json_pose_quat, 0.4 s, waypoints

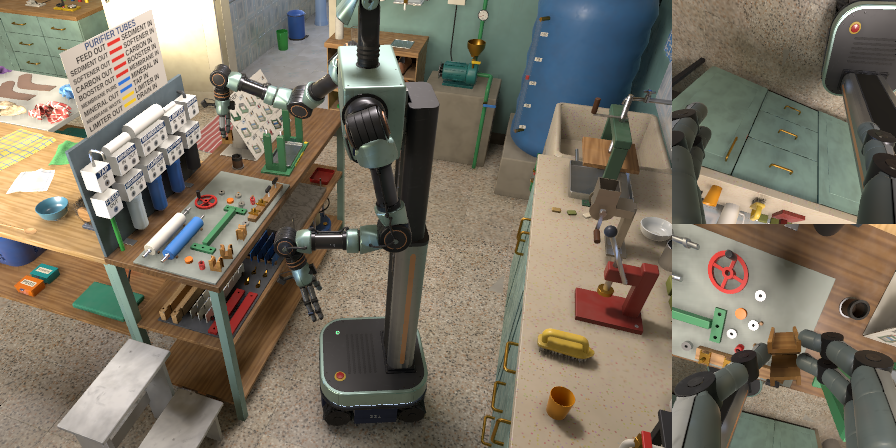R 580 -435 274, 8 0 -100, -1 -100 0, 22, tips 0 -20 145, 12 20 146, -12 18 146. L 224 316 75, -37 16 -92, -5 -99 -16, 126, tips 0 75 145, 12 -74 147, -12 -74 147. Base. Camera 205 1465 1293, -3 -78 -62, -100 4 -1
{"right": {"position": [0.580, -0.435, 0.274], "rotation": [0.001, 0.999, -0.004, 0.040], "gripper": 0.022, "thumb": [0.000, -0.020, 0.145], "index": [0.012, 0.020, 0.146], "middle": [-0.012, 0.018, 0.146]}, "left": {"position": [0.224, 0.316, 0.075], "rotation": [0.082, -0.979, 0.011, 0.187], "gripper": 0.126, "thumb": [0.000, 0.075, 0.145], "index": [0.012, -0.074, 0.147], "middle": [-0.012, -0.074, 0.147]}, "base": [0.000, 0.000, 0.000]}

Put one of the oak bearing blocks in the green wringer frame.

{"right": {"position": [0.578, -0.439, 0.273], "rotation": [-0.001, 0.999, -0.004, 0.040], "gripper": 0.007, "thumb": [0.000, -0.012, 0.142], "index": [0.012, 0.012, 0.143], "middle": [-0.012, 0.012, 0.145]}, "left": {"position": [0.223, 0.312, 0.077], "rotation": [0.083, -0.979, 0.011, 0.187]}, "base": [-0.013, -0.105, -0.221]}
